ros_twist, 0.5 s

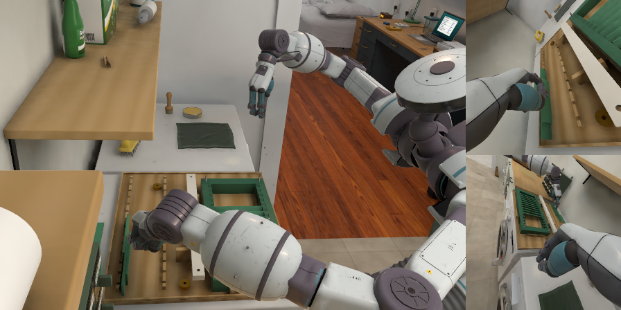R 551 -401 189, 0 0 -100, 58 82 0, 0, tips 22 51 153, 33 64 154, 9 63 154. L 937 205 72, 32 0 -95, -27 96 -9, 0, tips 45 -96 117, 40 -136 150, 7 -50 80. Base. Camera 873 1059 825, -14 -87 -48, -99 12 7

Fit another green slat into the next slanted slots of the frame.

right_twist: {linear: {x: 0.000, y: 0.000, z: 0.000}, angular: {x: 0.00, y: 0.00, z: 0.00}}
right_gripper: {position: 0.000}
right_thumb: {thumb_x: 0.000, thumb_y: 0.000, thumb_z: 0.000}
right_index: {index_x: 0.000, index_y: 0.000, index_z: 0.000}
right_middle: {middle_x: 0.000, middle_y: 0.000, middle_z: 0.000}
left_twist: {linear: {x: 0.018, y: -0.076, z: 0.026}, angular: {x: -0.13, y: 0.09, z: 0.62}}
left_gripper: {position: 0.000}
left_thumb: {thumb_x: 0.000, thumb_y: 0.000, thumb_z: 0.000}
left_index: {index_x: 0.000, index_y: 0.000, index_z: 0.000}
left_middle: {middle_x: 0.000, middle_y: 0.000, middle_z: 0.000}
cmd_vel: {linear: {x: 0.000, y: 0.000}, angular: {z: 0.000}}
